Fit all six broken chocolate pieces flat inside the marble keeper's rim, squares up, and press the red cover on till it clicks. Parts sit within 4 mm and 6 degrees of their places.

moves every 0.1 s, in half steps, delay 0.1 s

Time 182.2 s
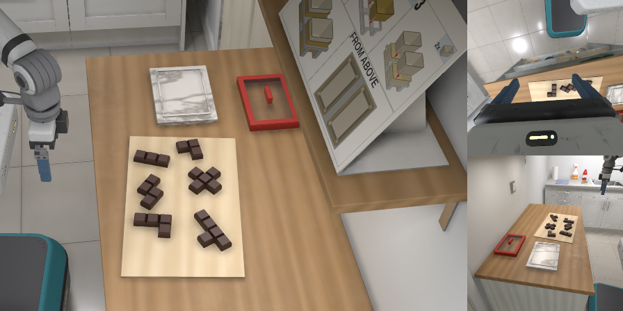C547 R427790514500600500494500600110e357712572

hold
B504500503
B513500511
B525501522
B534501534
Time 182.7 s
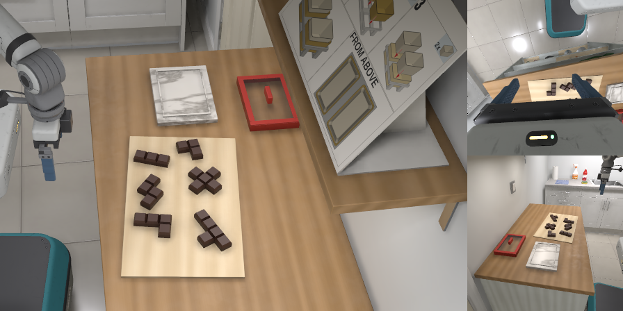C547 R431790515501600500493500600110e360712572

B539501540
R500500500 B539501544
B535501542
B525501535
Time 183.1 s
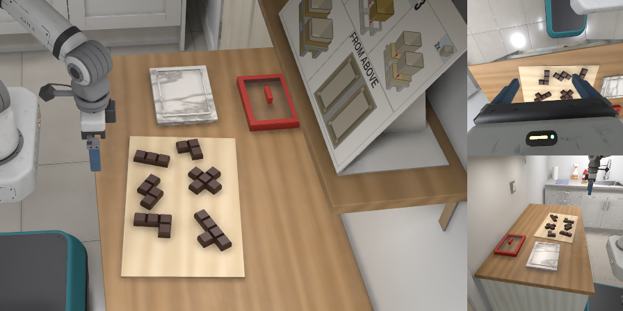C547 R453790524500600500485500599110e375712575

B512502524
hold
R494498499
hold
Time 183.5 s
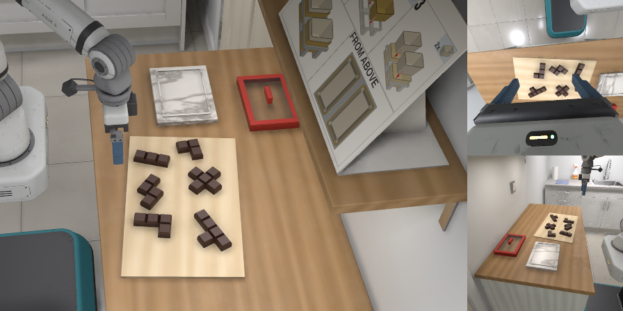C547 R459790528500600500481500598110e382712577

hold
R506514506500494500500 B500500500
R510530510500486500464
R520550518500478500500
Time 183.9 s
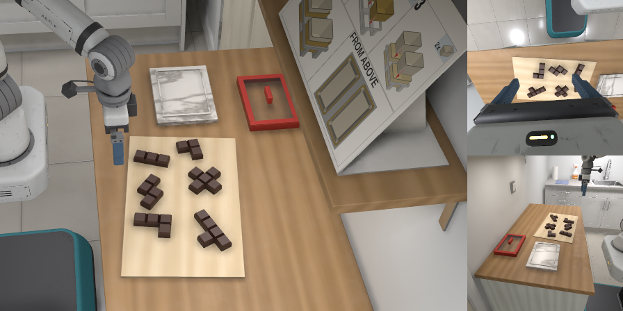C547 R460793529500600500476500597110e383712576

R526568526500470500500
R534586533500460500500
R540600539500454500500
R542606540500452500500
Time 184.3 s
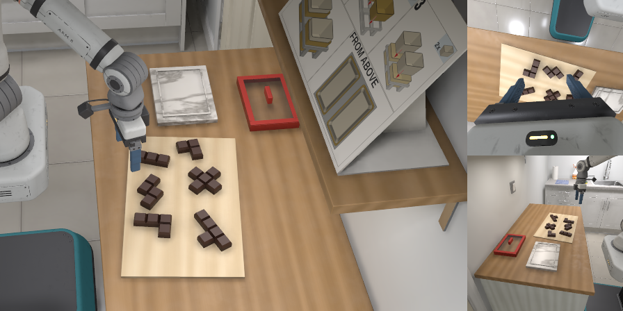C547 R466808535500600500454500589083e388712574

R541606541500452500500
R539606540500452500500
R538602538501454498500
R530586528501462498500
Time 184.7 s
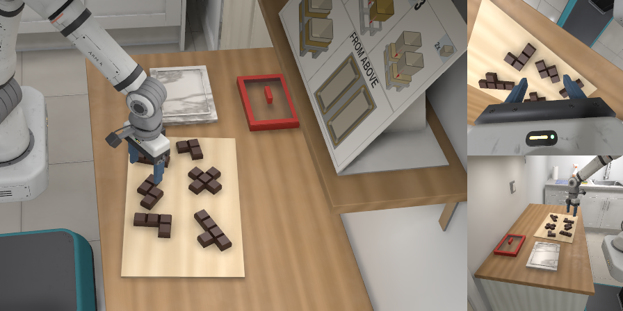C547 R475832544499600500425500567074e404716569

R521566519501470498500
R512546511500480500500
R505528507500488500500
R501514503
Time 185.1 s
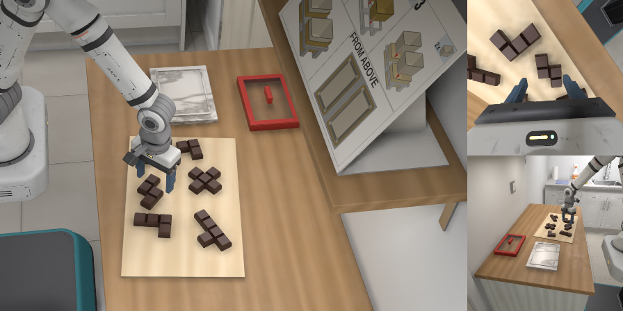C547 R479845548499600500414500550074e416720567

R498506499
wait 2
R500500500
hold
R499502502
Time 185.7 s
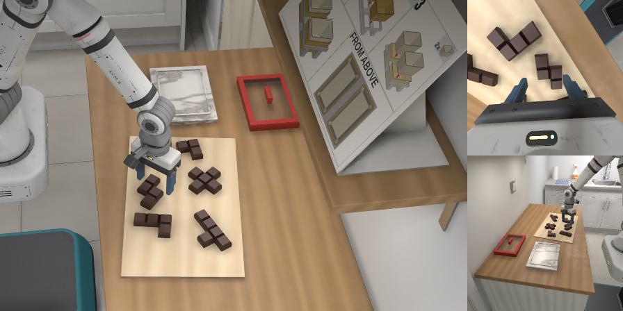C547 R479847548500600500413500549074e417721567

R489512503
R480524503501500498500
R484530500
R495528502
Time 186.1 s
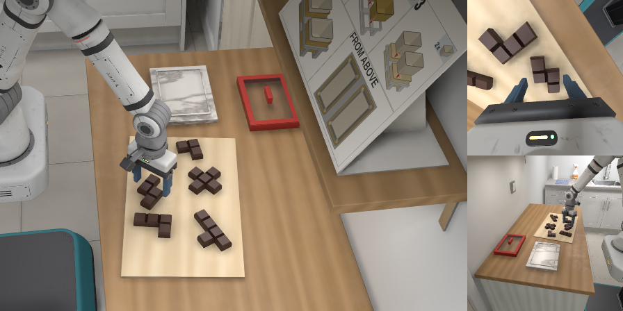C547 R477850548500600500413500550074e418721566

R499520502
R500512500
hold
hold
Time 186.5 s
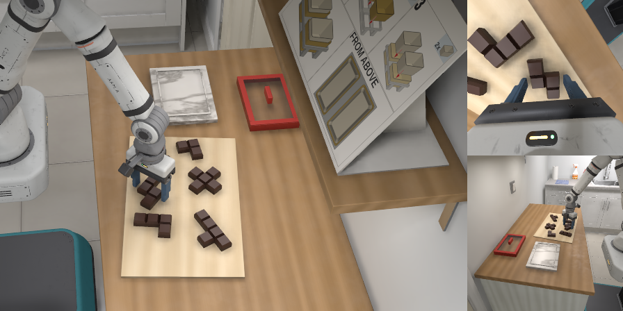C547 R476854548501600500413500550074e421722565

R500500500500500500482
hold
hold
hold
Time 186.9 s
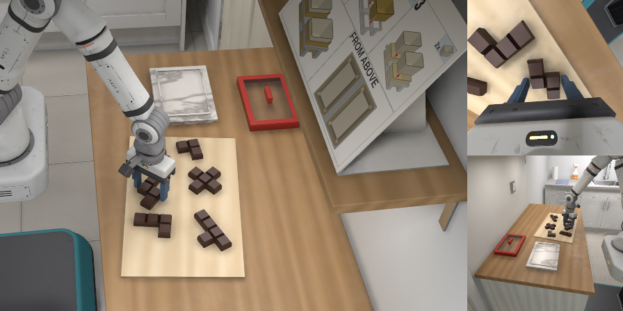C547 R476854548501600500413500550059e421722565

hold
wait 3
R499484502500500500494
R500466504
R502448517500494500500
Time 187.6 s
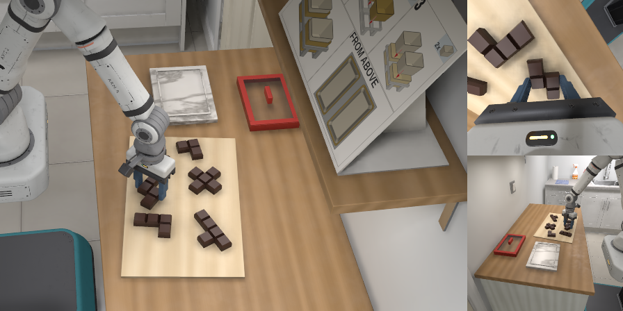C547 R476853548500600500413500550059e420722566

R504440537500488500500
R510448572500482500500
R514464602500480500500
R517482617502478501500
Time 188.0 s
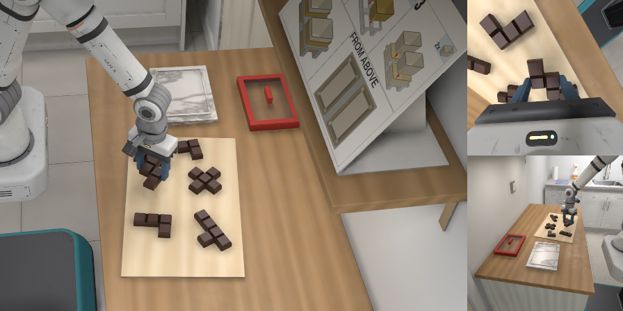C547 R477842557501600500409501542058e412718571

R517492620502478501500
R515498621502478501500
R516500622502478501500
R516500622500476500500
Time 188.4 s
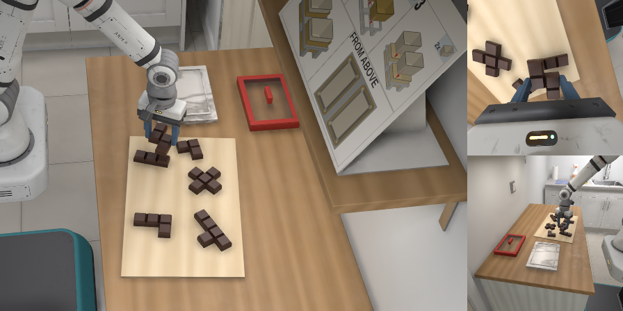C547 R481839583500600500404500527058e412718580

R516500622501476498500
R516500622503478499500
R516500622502478501500
R516502622502478501500
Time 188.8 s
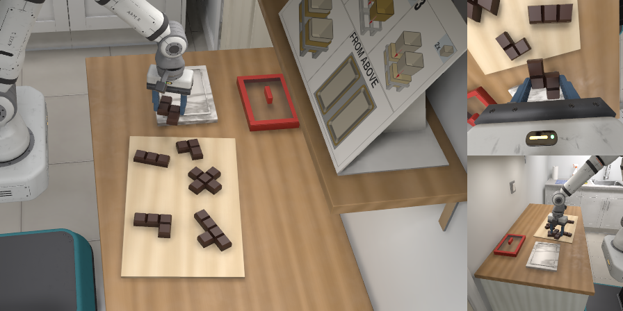C547 R484839609500600500400500510058e416720590

R516504622502478501500
R516506622501478498500
R517510617501478498500
R514514597502482501500
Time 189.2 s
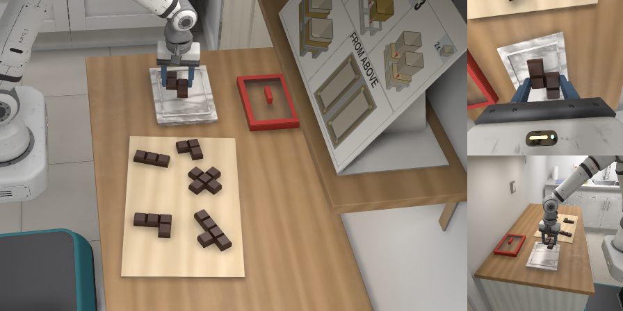C547 R487840635500600500400500493058e421724601

R511520570502486501500
R506524538
R501522514501496498500
R501514503
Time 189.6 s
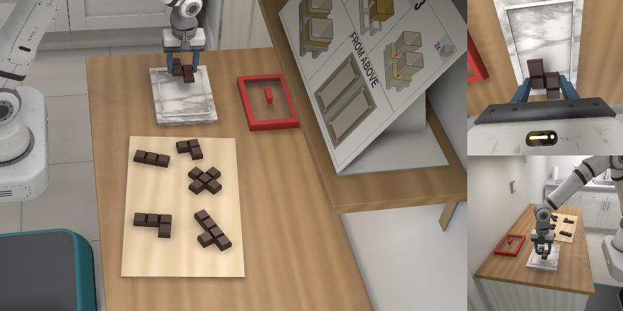C547 R489844651500600500402500483058e426730610

R500508500
hold
hold
R500500500
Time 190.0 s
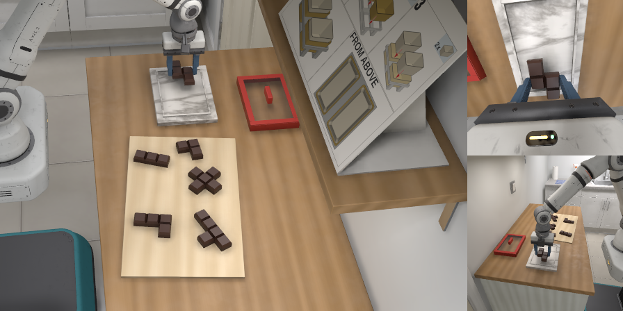C547 R489846652500600500402500482058e427730611

hold
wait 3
R497504496
R494508494502500501500
R495514497
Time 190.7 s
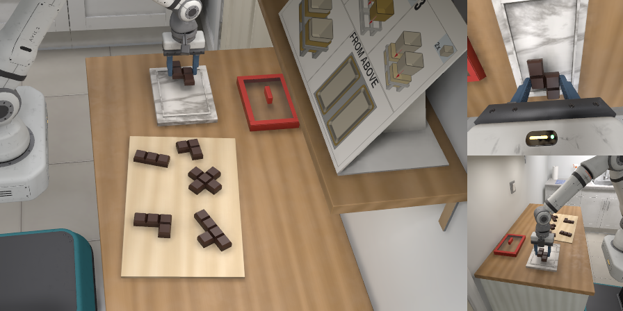C547 R489846651500600500402500482058e427730611

R498518499
R500522500
R500520500
R499514502
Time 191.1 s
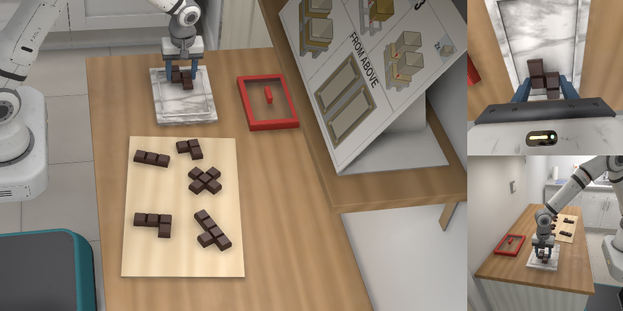C547 R488850651500600501402500482058e429732611

R497508505
hold
R499502502
hold
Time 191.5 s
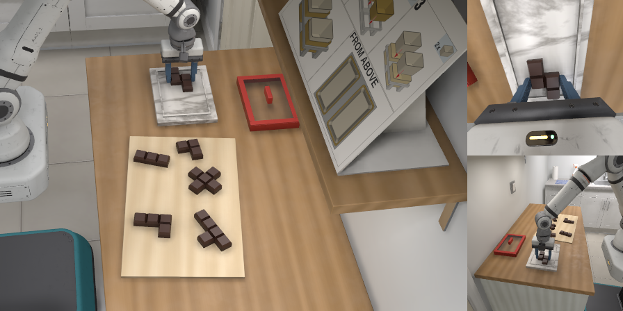C547 R488852652500600501402500482058e429732612

hold
R500502500500500500510
hold
hold
hold
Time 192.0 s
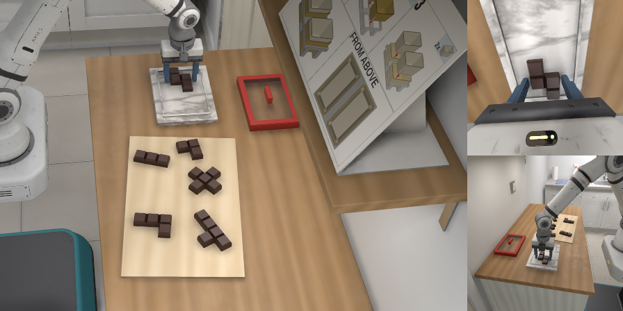C547 R488853652500600501402500482068e429732612

hold
hold
R500484500
R500468496500502500536
R495456476500504500500
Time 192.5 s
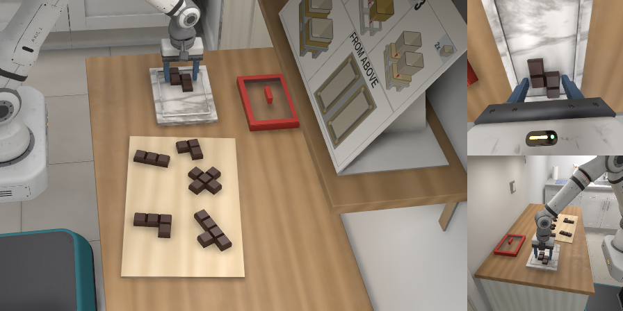C547 R488850652500600501402500482068e429732612

R491454451500508500500
R487462421500512500500
R482476398500514500500
R479488387500514500500
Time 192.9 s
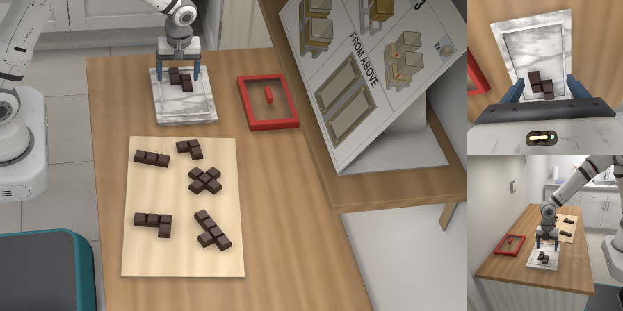C547 R486842639500600501401500489092e423726604

R478494384497514501500
R479498387497514501500
R479500387499514502500
R478500384500514500500
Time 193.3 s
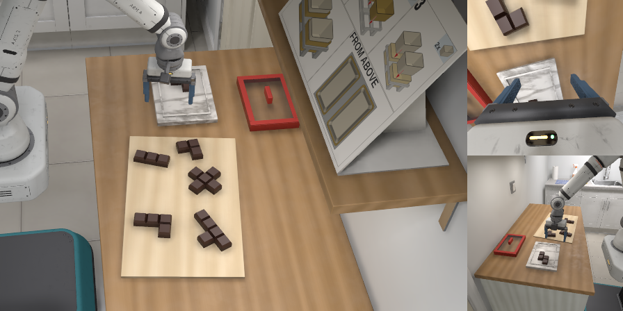C547 R481841614500600501400500499104e416720593

R478502384498514499500
R480506385497514501500
R481510391497514501500
R485514409498512499500
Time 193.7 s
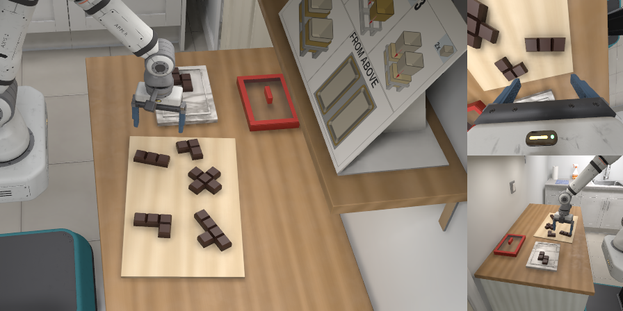C547 R477842589500600501401500510104e411718583

R487518433500510500500
R493520459
R497520480497502501500
R499514493
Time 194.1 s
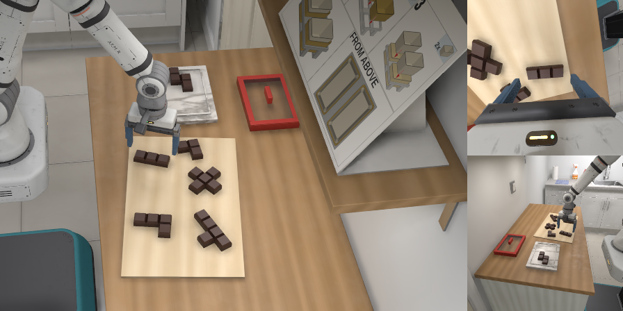C547 R475846576500600501401500516104e413718578

hold
R500502500500502500500
hold
hold
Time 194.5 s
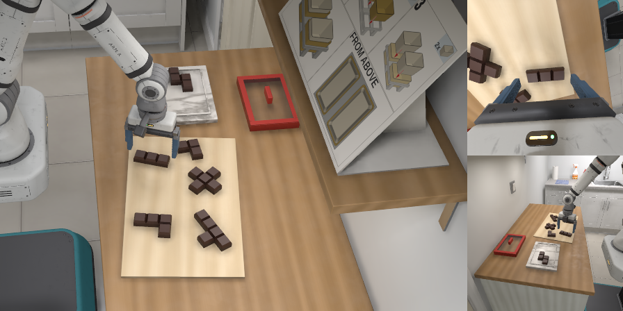C547 R475847576500600500401500517104e413718578

hold
R500512500
R499522502
R499526502
R499524502
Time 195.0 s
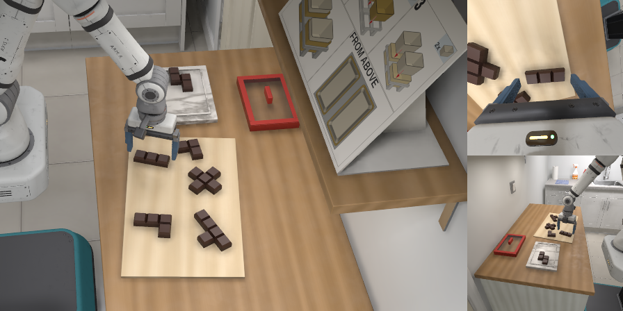C547 R475850576500600500401500517104e415719578

R500518500
R500510500
R500504500
hold
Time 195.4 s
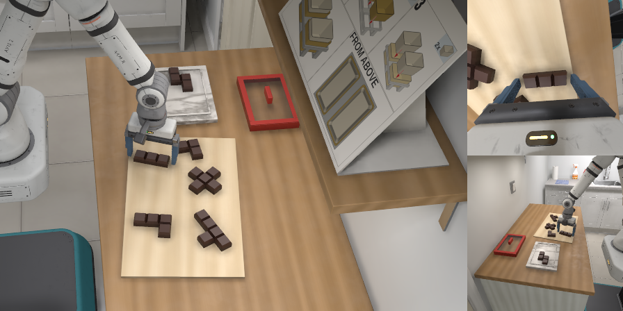C547 R475854576500600500401500517104e419720578

hold
R500500500500500500482
hold
hold
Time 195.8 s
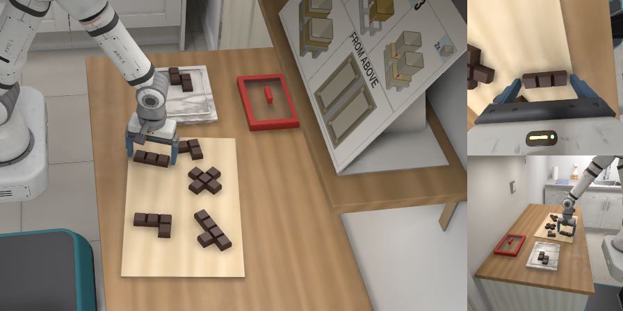C547 R475854576500600500401500517097e419720578

hold
hold
hold
R500484500500500500494
R499468502500502500500
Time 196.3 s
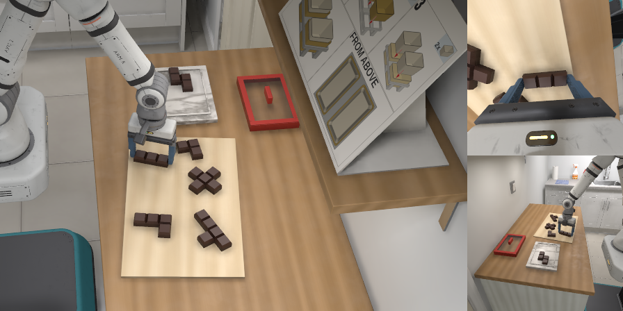C547 R475854576500600500401500517089e419720578

R501450514500512500500
R502442533500526500500
R503450568500538500500
R502464598500548500500
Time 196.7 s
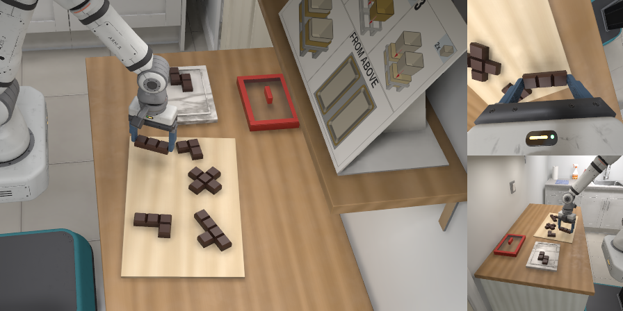C547 R475843581500600500405500530089e411717579

R505480613500552500500
R506490616502552501500
R506498616502552501500
R505500618502552501500
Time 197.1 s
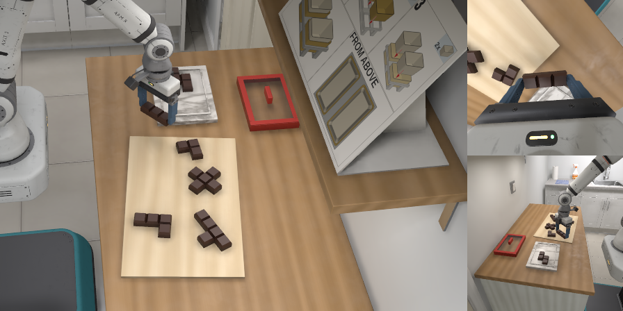C547 R476839605500600500423500564088e409717586

R505502618502552501500
R505502618503552499500
R505506618501554498500
R505510613500552500500
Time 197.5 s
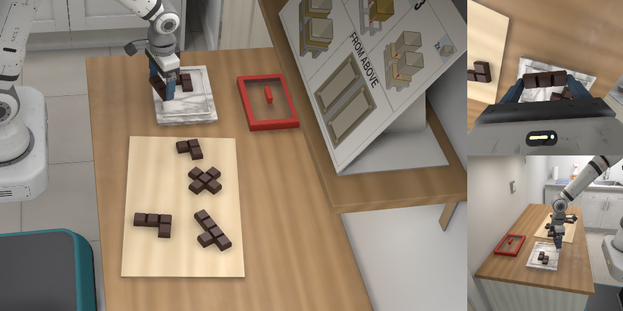C547 R476839631500600500453500588088e413720596

R504516594502542501500
R503520568502532501500
R503522536503518499500
R502522513503508499500
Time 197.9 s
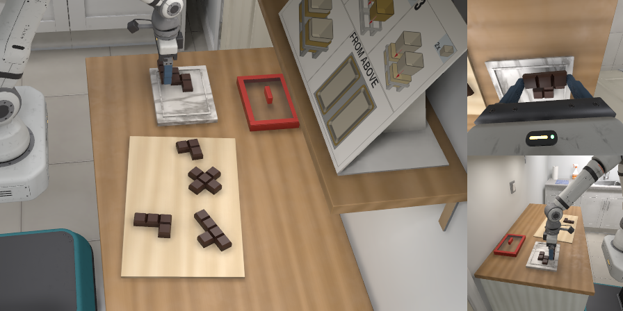C547 R477843649500600500480500598088e418724606

R500516500
hold
R500502500
hold
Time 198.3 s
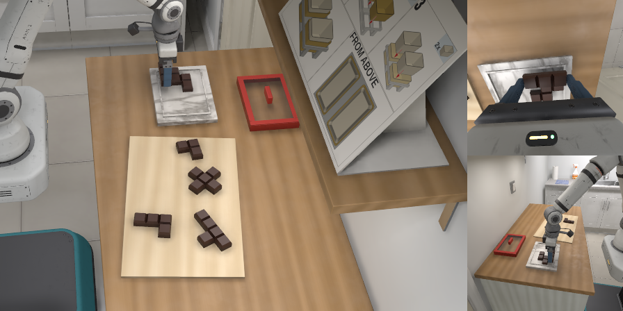C547 R477845650500600501482499598088e420726608

hold
R498500499
hold
hold
hold
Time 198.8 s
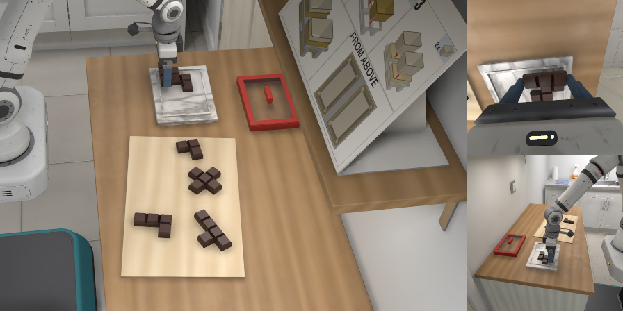C547 R477846649500600501482499598088e420726608

R501502498498500499500
R503506495
R502514497
R501518498
R500520500
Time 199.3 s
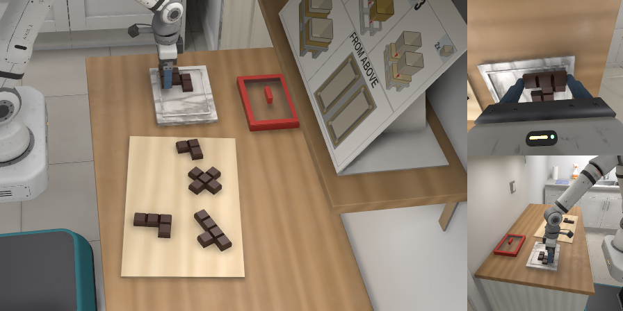C547 R477847649500600500482500598088e421726609

R500520500
R498514503
R497508505
hold
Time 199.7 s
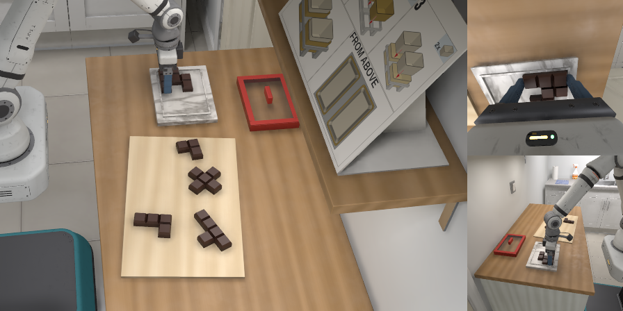C547 R477852649500600500482500598088e423728610

hold
R500500500
hold
hold
R500500500500500500510
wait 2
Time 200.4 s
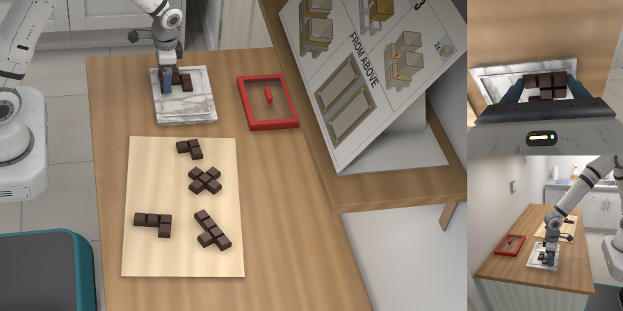C547 R477852649500600501482499598088e423728610

hold
hold
hold
R498484499
R500468496500500500476
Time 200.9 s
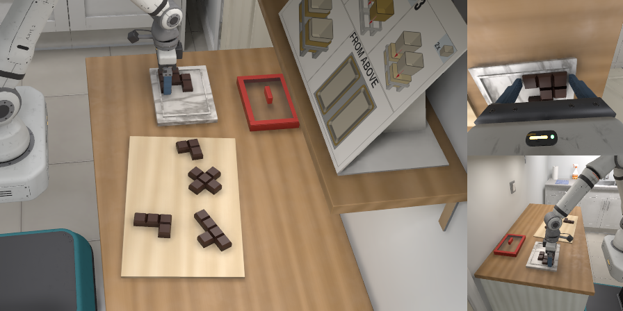C547 R477852649500600501482500598098e422727610

R509456475500498500500
R519456449
R532466419500496500500
R537478397500494500500
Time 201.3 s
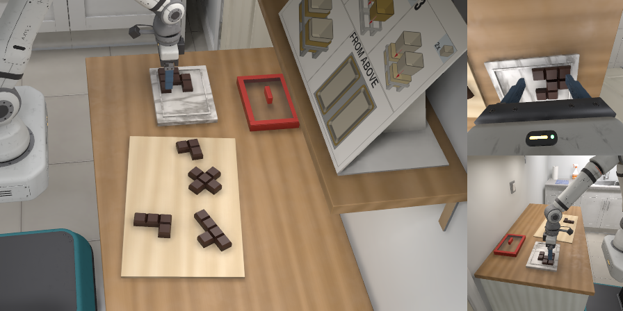C547 R479844644500600501481499598079e419724605

R542488388500494500500
R542496384498494499500
R542500384498494499500
R541502386500494500500
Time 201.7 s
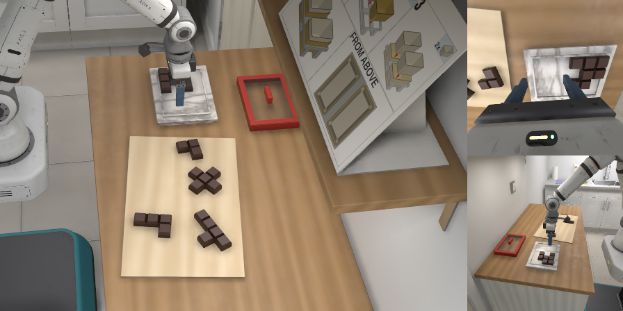C547 R488841621500600501477499597074e421723595

R543506387499496502500
R541510390497496501500
R535516409498496499500
R524520433498496499500
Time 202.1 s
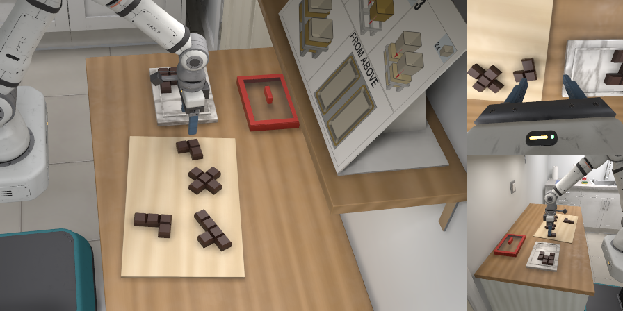C547 R499842594500600501473499596074e427725584

R515522460
R508520482498498499500
R503514495
R500508500
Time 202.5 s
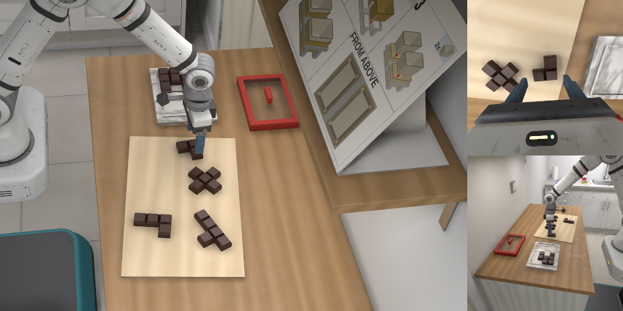C547 R502846586500600501472500596074e431727582

hold
hold
hold
R500512500
